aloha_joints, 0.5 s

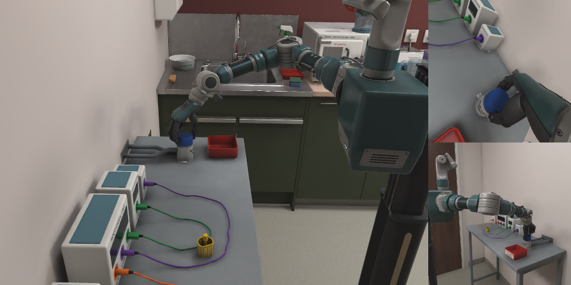R joints 98 64 -113 92 102 -38 -16, 588 -276 83, 0 -1 -100, 80 60 -1, 52, tips 16 13 125, 24 80 125, 7 80 125, -10 42 56, -22 41 51. Torso joints 711. Base. Camera 353 921 685, 9 -89 -45, -99 -11 2
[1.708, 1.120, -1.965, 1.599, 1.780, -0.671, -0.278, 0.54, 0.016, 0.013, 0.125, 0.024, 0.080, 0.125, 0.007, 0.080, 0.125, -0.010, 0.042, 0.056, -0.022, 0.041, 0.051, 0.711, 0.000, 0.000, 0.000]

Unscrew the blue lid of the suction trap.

[1.434, 0.911, -1.551, 1.111, 2.177, -1.336, -1.467, 0.38, 0.016, 0.040, 0.119, 0.023, 0.066, 0.123, 0.006, 0.067, 0.122, -0.011, 0.043, 0.056, -0.022, 0.042, 0.050, 0.712, 0.000, 0.000, 0.000]
